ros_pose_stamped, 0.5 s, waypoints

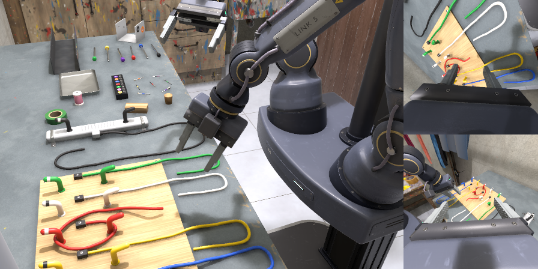R 353 -204 311, 62 66 -41, 74 -67 4, 110. L 416 12 154, 41 -12 -90, -63 68 -38, 60. Camera 624 584 639, -30 -76 -58, -93 36 0
right_pose: {position: {x: 0.3530, y: -0.2036, z: 0.3112}, orientation: {x: -0.765, y: -0.348, z: -0.501, w: 0.205}}
right_gripper: {position: 0.1100}
left_pose: {position: {x: 0.4155, y: 0.0117, z: 0.1540}, orientation: {x: -0.378, y: 0.899, z: -0.138, w: 0.170}}
left_gripper: {position: 0.0603}

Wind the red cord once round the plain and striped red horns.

right_pose: {position: {x: 0.3535, y: -0.2034, z: 0.3111}, orientation: {x: -0.766, y: -0.348, z: -0.501, w: 0.204}}
left_pose: {position: {x: 0.4018, y: 0.0149, z: 0.1720}, orientation: {x: -0.421, y: 0.881, z: -0.142, w: 0.164}}
